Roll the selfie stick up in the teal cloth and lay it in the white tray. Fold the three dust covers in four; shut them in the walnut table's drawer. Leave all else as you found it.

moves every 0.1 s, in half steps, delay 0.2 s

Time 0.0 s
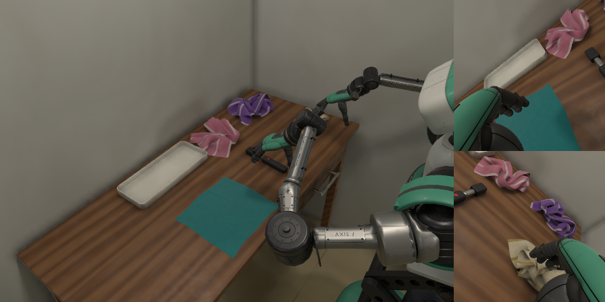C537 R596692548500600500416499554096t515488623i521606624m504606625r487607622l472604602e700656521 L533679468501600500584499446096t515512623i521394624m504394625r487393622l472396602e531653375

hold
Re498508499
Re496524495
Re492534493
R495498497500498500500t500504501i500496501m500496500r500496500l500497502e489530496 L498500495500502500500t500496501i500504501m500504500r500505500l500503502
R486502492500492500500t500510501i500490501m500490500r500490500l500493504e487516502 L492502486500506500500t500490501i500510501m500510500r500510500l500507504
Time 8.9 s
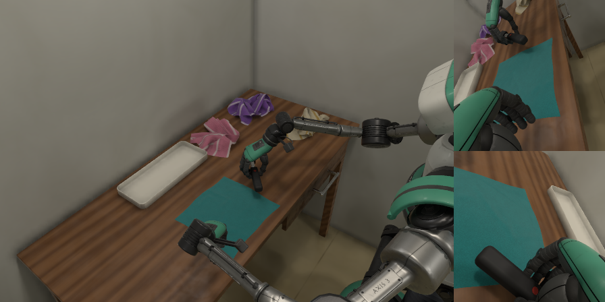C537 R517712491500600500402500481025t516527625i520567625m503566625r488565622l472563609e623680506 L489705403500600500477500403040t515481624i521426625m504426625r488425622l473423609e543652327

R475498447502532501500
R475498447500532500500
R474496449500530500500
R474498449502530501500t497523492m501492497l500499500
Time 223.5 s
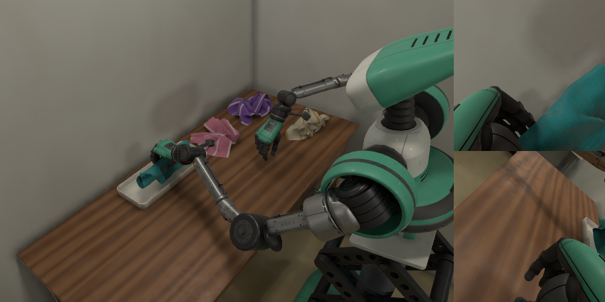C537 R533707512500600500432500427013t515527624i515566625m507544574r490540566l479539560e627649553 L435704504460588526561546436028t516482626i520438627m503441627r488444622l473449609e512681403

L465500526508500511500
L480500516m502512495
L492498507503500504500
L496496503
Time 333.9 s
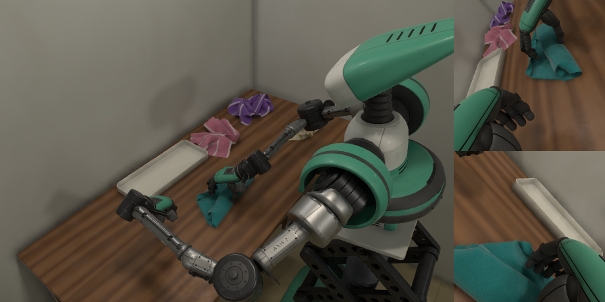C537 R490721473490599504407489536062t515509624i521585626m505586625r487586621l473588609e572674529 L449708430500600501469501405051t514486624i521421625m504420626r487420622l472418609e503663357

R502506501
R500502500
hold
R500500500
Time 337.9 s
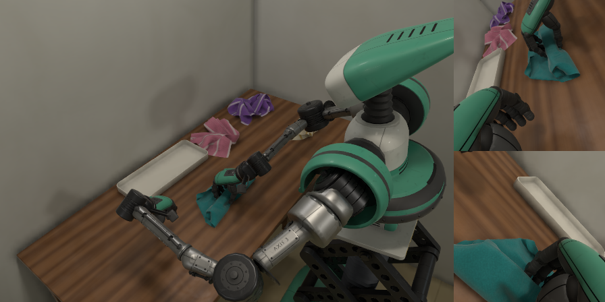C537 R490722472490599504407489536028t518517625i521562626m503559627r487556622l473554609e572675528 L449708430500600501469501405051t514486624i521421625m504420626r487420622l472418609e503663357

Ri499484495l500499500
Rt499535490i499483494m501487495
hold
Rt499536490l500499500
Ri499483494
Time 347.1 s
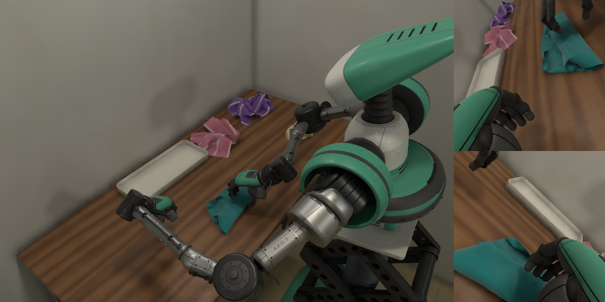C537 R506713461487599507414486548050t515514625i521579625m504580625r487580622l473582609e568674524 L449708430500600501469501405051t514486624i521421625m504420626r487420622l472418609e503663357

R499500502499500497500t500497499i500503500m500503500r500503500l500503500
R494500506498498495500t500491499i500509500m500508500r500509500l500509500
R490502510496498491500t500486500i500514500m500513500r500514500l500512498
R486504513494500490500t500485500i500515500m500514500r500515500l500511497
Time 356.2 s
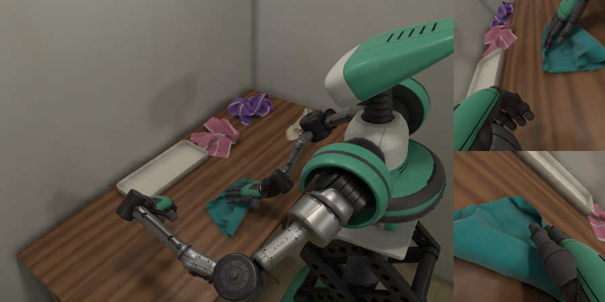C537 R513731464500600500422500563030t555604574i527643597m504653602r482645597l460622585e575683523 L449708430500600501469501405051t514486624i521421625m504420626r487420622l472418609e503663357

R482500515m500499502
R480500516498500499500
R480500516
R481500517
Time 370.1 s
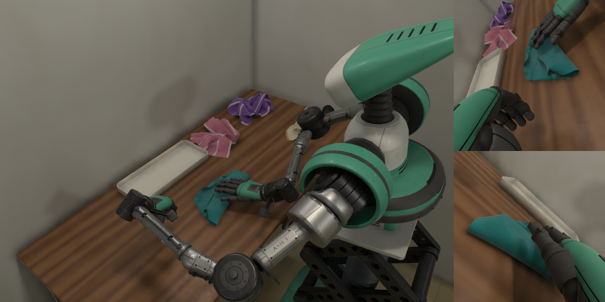C537 R504727466472595517418468548030t557604574i527644597m504653602r482645597l460623585e572680524 L449708430500600501469501405051t514486624i521421625m504420626r487420622l472418609e503663357

R481480513494498490500
R475474516493498487500
R471472518492498486500
R470470520492496486500e490474513
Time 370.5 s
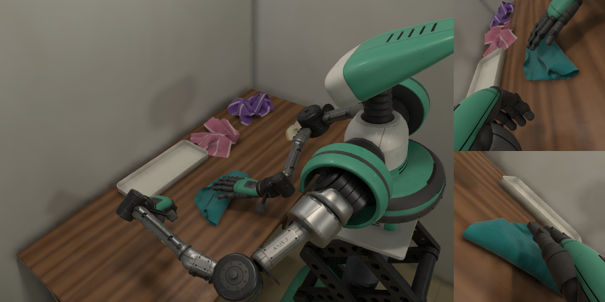C537 R502725467477596514416473548030t557603574i527644597m504653602r482645597l460623585e572678525 L449708430500600501469501405051t514486624i521421625m504420626r487420622l472418609e503663357

R471468518492496486500t501500500
R472470517492498486500t500500501
R476476514493498487500
R482482511496498491500t499500500
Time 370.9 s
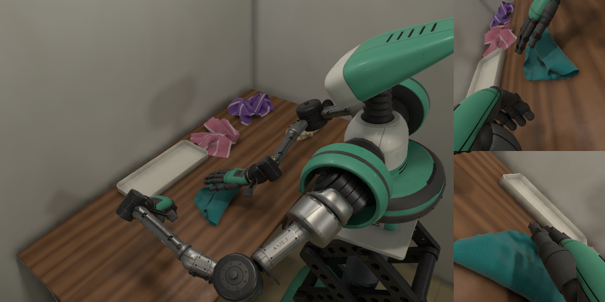C537 R496718471487599507413485547030t556604574i527644597m504653602r482645597l460623585e571673528 L449708430500600501469501405051t514486624i521421625m504420626r487420622l472418609e503663357

R489488508t501500500
R496494503498500499500t500500499
hold
hold
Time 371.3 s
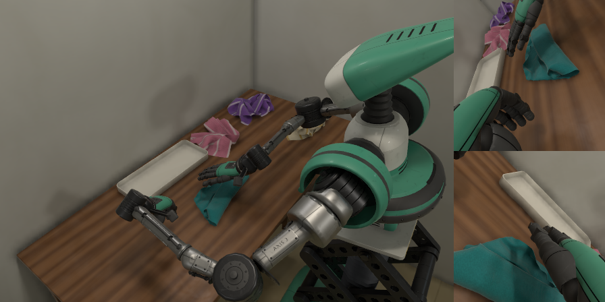C537 R492714473494600504411493546030t556604575i527644597m504653602r482645597l460623585e569671528 L449708430500600501469501405051t514486624i521421625m504420626r487420622l472418609e503663357

R500500500
Rt512490506i499494506m500497503r500499501
Rt523465522i497487513m500486512r501493507l501498502
Rt512435540i495472523m500474519r503484515l504494507
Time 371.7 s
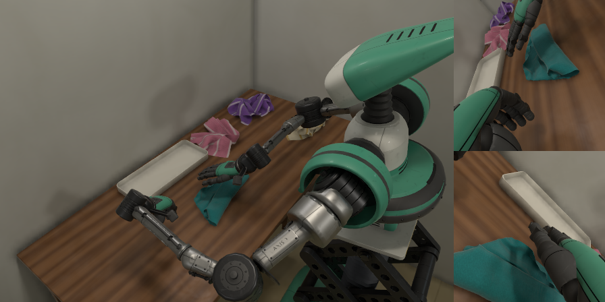C537 R492714473494600503412493546030t556603574i527643597m504653602r482645597l460623585e569671528 L449708430500600501469501405051t514486624i521421625m504420626r487420622l472418609e503663357

Rt475414544i496472519m500465517r504477517l508488512
Rt444417529m500471511r504473516l509486512
Ri499488506m500482505l507491508
Rt472472498m500490502r501486505l504495504
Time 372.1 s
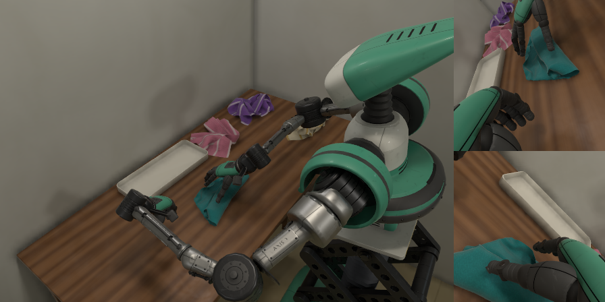C537 R492714473494600503411493546074t560528621i522613621m504621623r486625614l466614595e569671528 L449708430500600501469501405051t514486624i521421625m504420626r487420622l472418609e503663357

Rt491490497l502496503
R499500502t492503500i500497501m500494500r500493501l501495503
R496502503499500497500t494507501i500492501m500494500r500494500l501495503
R493504505497500494500i500492501r500494500
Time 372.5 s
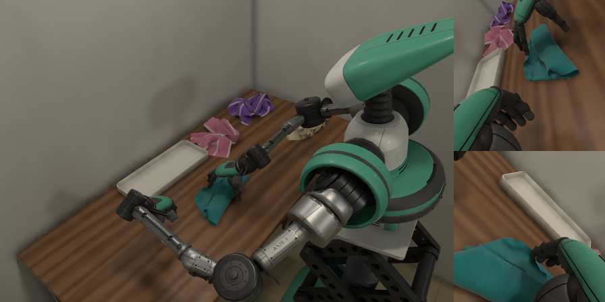C537 R492714473494600503411493546096t520489623i521606624m504607625r487607621l471605602e569671528 L449708430500600501469501405051t514486624i521421625m504420626r487420622l472418609e503663357

R489508508495500493500m500495500r500494500
R489512508497500494500t500502500m499500500l500498501
R492516507498500495500t500507501i500497501m500499500l500497502
R495520504t499500500i499500500m500497500
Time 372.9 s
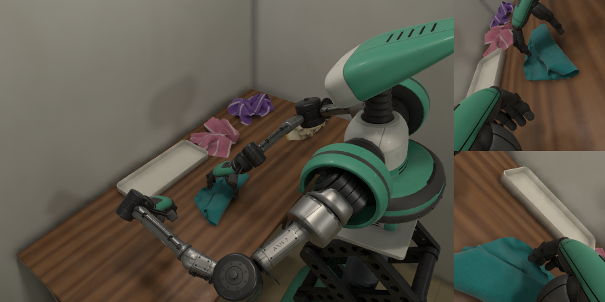C537 R490716475499600501411499546088t515496624i521597625m504600625r487598621l472601604e569671527 L449708430500600501469501405051t514486624i521421625m504420626r487420622l472418609e503663357

R499522502t500498500i500501500m500497500
R500522500500500500500
R500520500
R501516498
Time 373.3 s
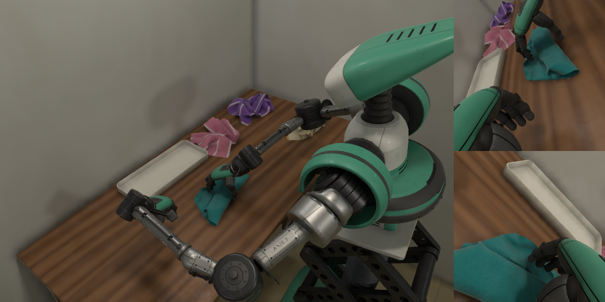C537 R489720475501600500411500546086t515497625i521597626m504598625r487598621l472597606e569672527 L449708430500600501469501405051t514486624i521421625m504420626r487420622l472418609e503663357

R500508500
R500504500
Re499494502
hold
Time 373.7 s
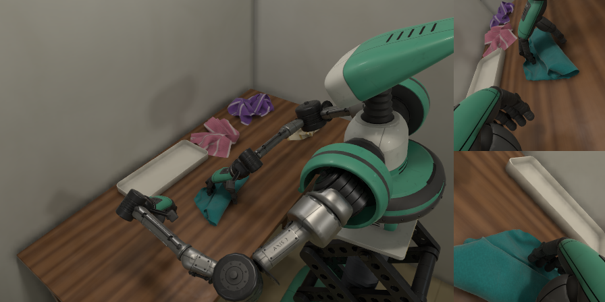C537 R489723475501600500411500546087t515496625i521598626m504598625r487598621l472597606e570674526 L449708430500600501469501405051t514486624i521421625m504420626r487420622l472418609e503663357

hold
hold
R505500498
R509498496
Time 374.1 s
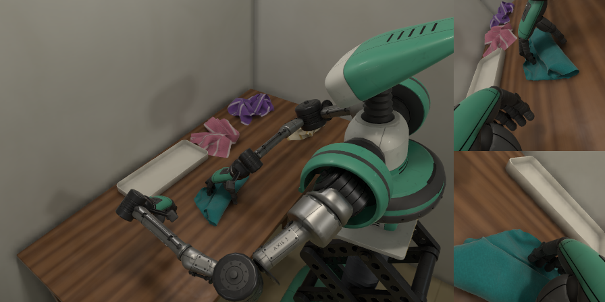C537 R489724475501600500411500546087t515496625i521598626m504598625r487598621l472597606e570673526 L449708430500600501469501405051t514486624i521421625m504420626r487420622l472418609e503663357

R513498493
R516500493
R516500493
R516498493
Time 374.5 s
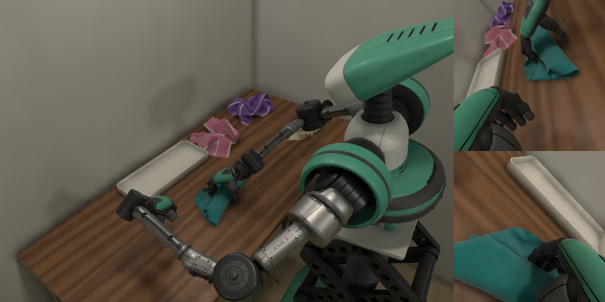C537 R491723474500600500411500546087t515496625i521598626m504598625r487598621l472597606e570673527 L449708430500600501469501405051t514486624i521421625m504420626r487420622l472418609e503663357

R516498493
R516500493
R517500491
R516500493
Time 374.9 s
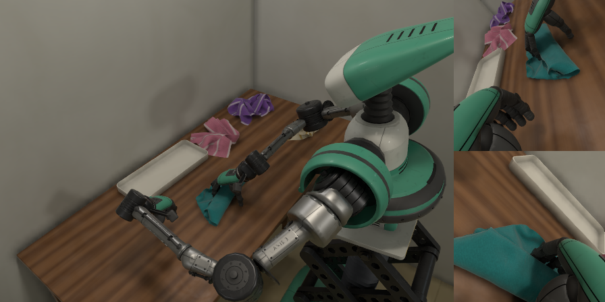C537 R494723472500600500411500546087t515496625i521598626m504598625r487598621l472597606e571674527 L449708430500600501469501405051t514486624i521421625m504420626r487420622l472418609e503663357

R516500493
R517498491i500499500
R517498491
R514496492
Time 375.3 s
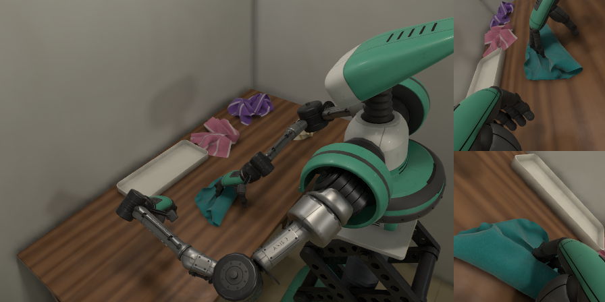C537 R498723471500600500411500546087t515496625i521598625m504598625r487598621l472597606e572675527 L449708430500600501469501405051t514486624i521421625m504420626r487420622l472418609e503663357

R514496492
R516498493e500496504
R516498493
R516496493
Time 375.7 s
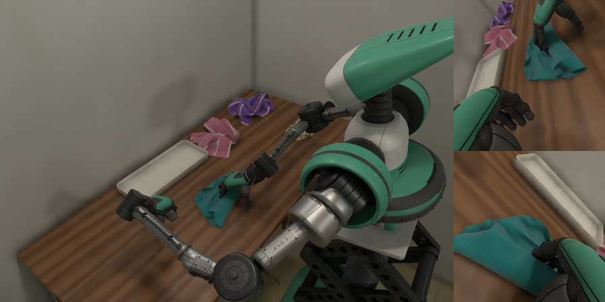C537 R501723469501600500411500546087t515496625i521597625m504598625r487598621l472597606e572676527 L449708430500600501469501405051t514486624i521421625m504420626r487420622l472418609e503663357

R513498493
R509498496
hold
hold
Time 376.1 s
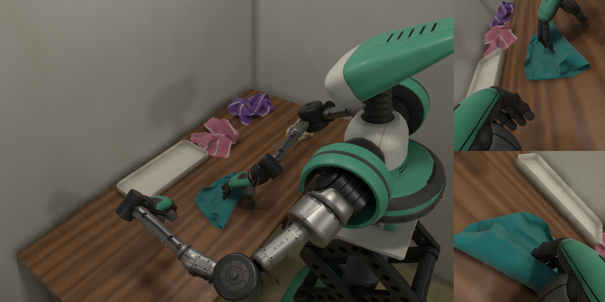C537 R504723467501600500411500546087t515496625i521597625m504598625r487598621l472597606e573676528 L449708430500600501469501405051t514486624i521421625m504420626r487420622l472418609e503663357

R500500500
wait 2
R498496503498500499500
R496492507497500496500
R494490515497500496500
R494488519498500495500
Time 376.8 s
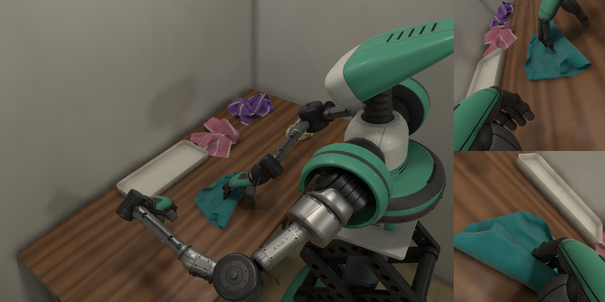C537 R504722468501600500411501546087t515496625i521597625m504598625r487598621l472597606e573676528 L449708430500600501469501405051t514486624i521421625m504420626r487420622l472418609e503663357

R497488521498500495500
R503492523
R507496525498500499500
R510500524
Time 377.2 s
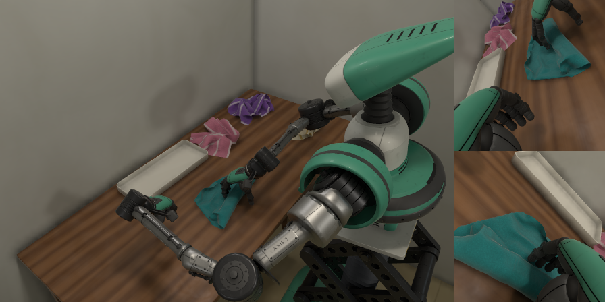C537 R503720471505600498411505546087t515496625i521597625m504598625r487598621l472597606e573674530 L449708430500600501469501405051t514486624i521421625m504420626r487420622l472418609e503663357

R512504520
R509508517
R505510512
R503510506
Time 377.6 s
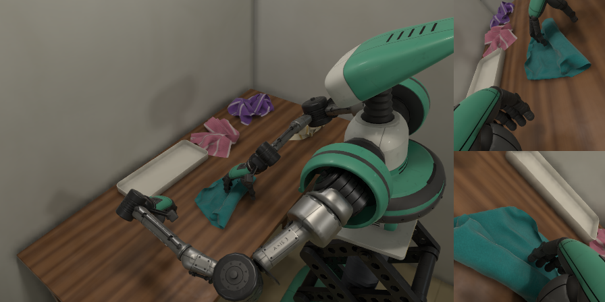C537 R505720476505600497411506546087t515496625i521597625m504598625r487598621l472597606e577674534 L449708430500600501469501405051t514486624i521421625m504420626r487420622l472418609e503663357

R503508504
R502504501
hold
hold
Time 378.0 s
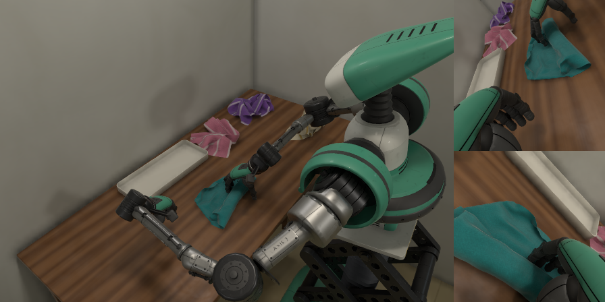C537 R506722478505600497411506546087t515496625i521597625m504598625r487598621l472597606e579675535 L449708430500600501469501405051t514486624i521421625m504420626r487420622l472418609e503663357

R500500500
R500502500
R500506500
R500508500
R500508500
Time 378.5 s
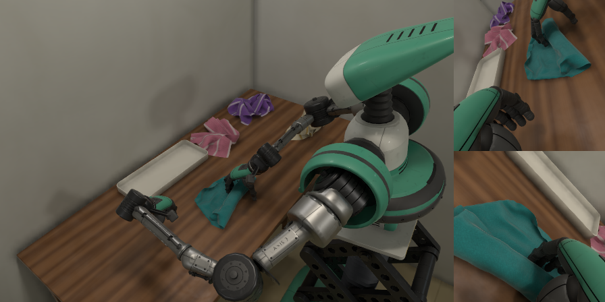C537 R506723478505600497411506546087t515496625i521597625m504598625r487598621l472597606e579675535 L449708430500600501469501405051t514486624i521421625m504420626r487420622l472418609e503663357

R501508498
R500498500
hold
R500500500
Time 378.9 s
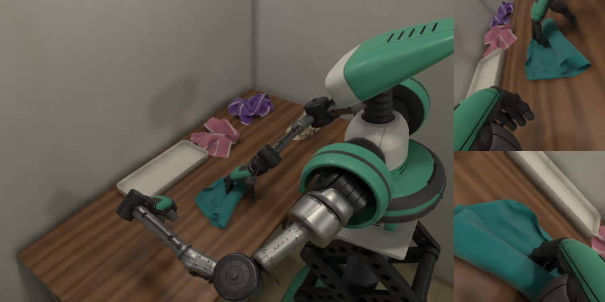C537 R505724478504600498411505546087t515496625i521597625m503597625r487598621l472597606e579676535 L449708430500600501469501405051t514486624i521421625m504420626r487420622l472418609e503663357

hold
hold
hold
L513498505500502500500
L528498511497504501500
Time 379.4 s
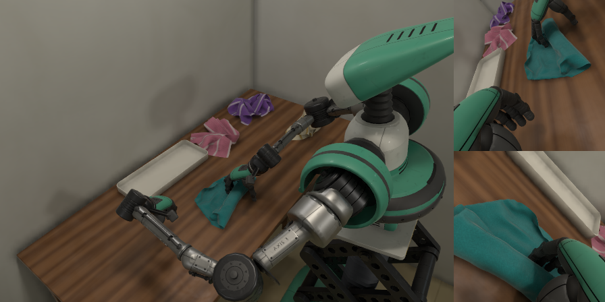C537 R506723478505600498411505546087t515496625i521597625m504598625r487598621l472597606e579676535 L449708430500600501469501405051t514486624i521421625m504420626r487420622l472418609e503663357

L542498515496506503500
L554496519496508503500
L562496521495508502500
Rm501499500 L563496522495508502500
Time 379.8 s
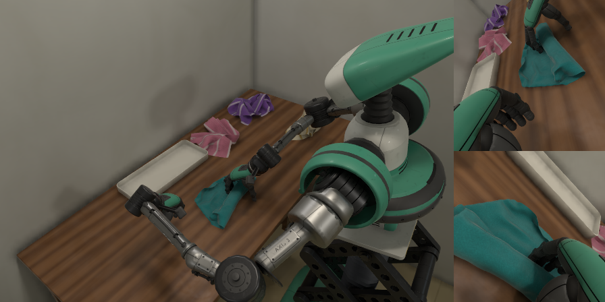C537 R505723478505600498411505546087t515496625i521597625m504598625r487598621l472597606e579676535 L456707432499600499465498406051t514486624i521421625m504420626r487420622l472418609e504663355

L564496525495508502500
L564496525495510502500
L564498525496510500500
L562500524497508501500
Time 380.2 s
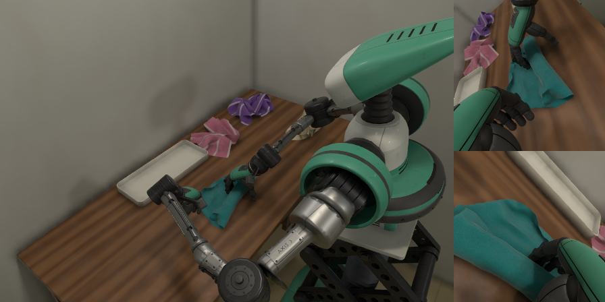C537 R506723478505600498411505546087t515496625i521597625m504597625r487598621l472597606e579676535 L469706437497600494460494409051t514486624i521421625m504420626r487420622l472418609e506661351

L559504526497506501500
L552508529497506501500
L543518533
Rm499500500 L533528535498502499500
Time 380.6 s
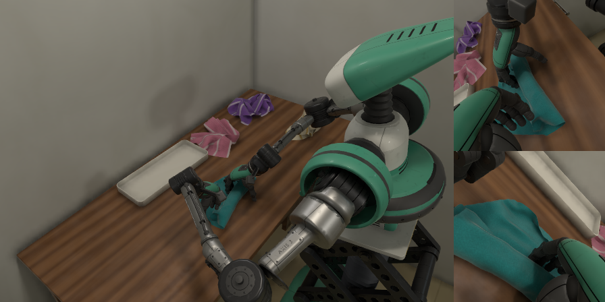C537 R506723478505600498411505546087t515496625i521597625m505597625r487598621l472597606e579676535 L483707442495600492454491412051t514486624i521421625m504420626r487420622l472418609e506661351

L523532529
L514530520
L508520511
L504510505
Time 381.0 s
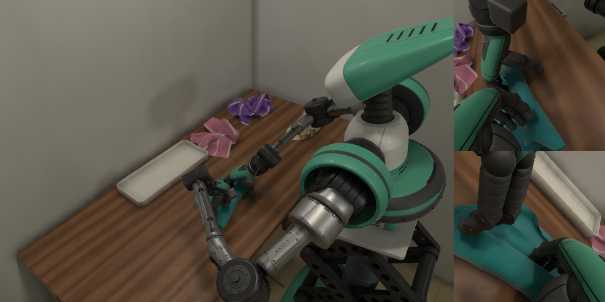C537 R505723478505600498411505546087t515496625i521597625m504597625r487598621l472597606e579676535 L489714449496599491453490412051t514486624i521421625m504420626r487420622l472418609e506668356

L500504500
hold
hold
hold
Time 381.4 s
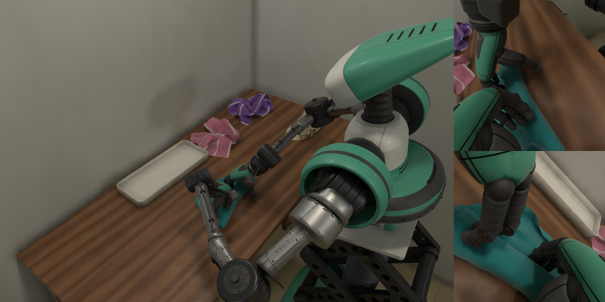C537 R505723478505600497411506546087t515496625i521597625m504597625r487598621l472597606e579676535 L490715450496600491453490412051t514486624i521421625m504420626r487420622l472418609e506668356

L500500500
L500502500
R500502500 L500504500
L500504500
Rm501500501
hold
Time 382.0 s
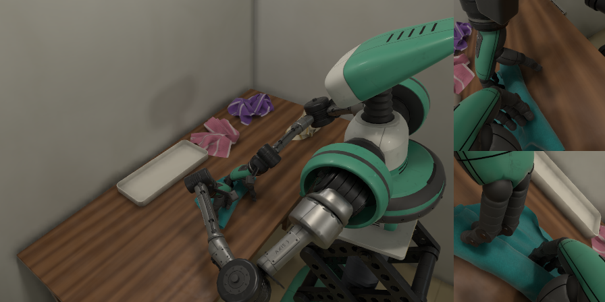C537 R505723478505600498411505546087t515496625i521597625m504597625r487598621l472597606e579676535 L490716450496600491453490412051t514486624i521421625m504420626r487420622l472418609e506668356

L500500500
Rm500501500
hold
L500500500
hold
L500502500
L500504500
Rm500501500 L500508500
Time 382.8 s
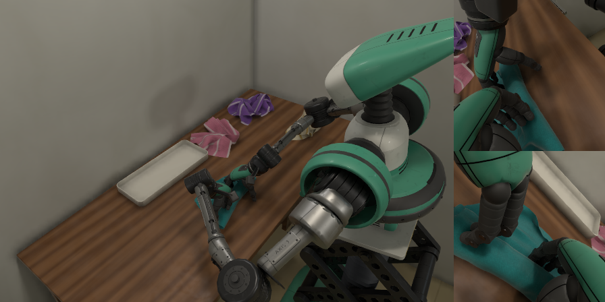C537 R505723478505600498411505546087t515496625i521597625m504597625r487598621l472597606e579676535 L490716450496600491453490412051t514486624i521421625m504420626r487420622l472418609e506669356

L500510500
L500510500
L500510500
R500500500500500500500m500501500 L500498500
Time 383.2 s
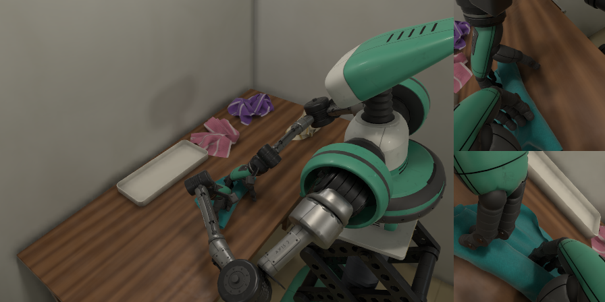C537 R505723478505600498411505546087t515496625i521597625m504597625r487598621l472597606e579676535 L490718450496600491453490412051t514486624i521421625m504421625r487420622l472418609e506669356

hold
hold
L500500500
hold
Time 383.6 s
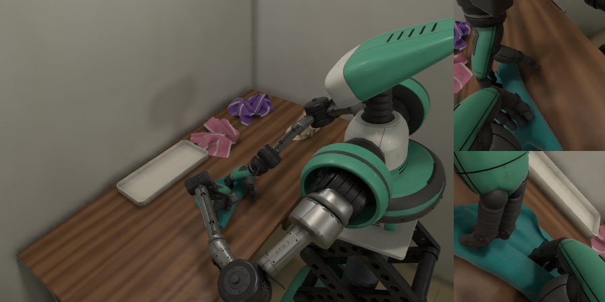C537 R505724478504600498411505546087t515496625i521597625m504598625r487598621l472597606e579676535 L490718450496600491453490412051t514486624i521421625m504421625r487420622l472418609e506669356

hold
L497502501
L495504504
L493504505
Rm500500501 L490504506
L487504507
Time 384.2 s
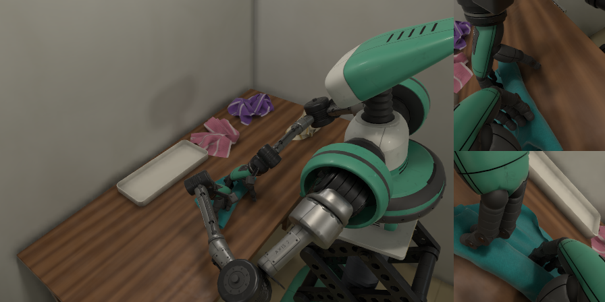C537 R506723478505600498411505546087t515496625i521597625m504598625r487598621l472597606e579676535 L489718450496600491453490412050t514486624i521421625m504421625r487420622l472418609e506669357

L487504507
L485504506i500498500
L485504506
L487504507m501499500
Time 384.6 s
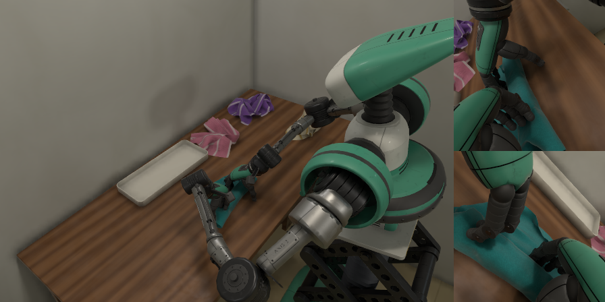C537 R506723478504600498411505546087t515496625i521597625m504598626r487598621l472597606e579676535 L487718451496600492453491412050t514486624i521422625m504421625r487420622l472418609e505671359

Rm500500499 L487504507i500499501
L487504507499500502500
L487504507m500499500
L487504507m499500500
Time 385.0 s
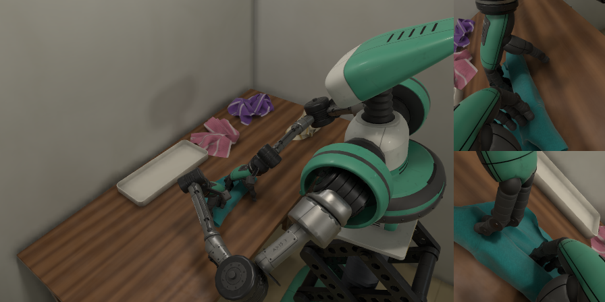C537 R506723478504600498411505546087t515496625i521597625m504598626r487598621l472597606e579676535 L485718453496600492453491412051t514486624i521421625m505421625r487420622l472418609e504672361

L485506506
L488506505i499498500
L491504504
hold
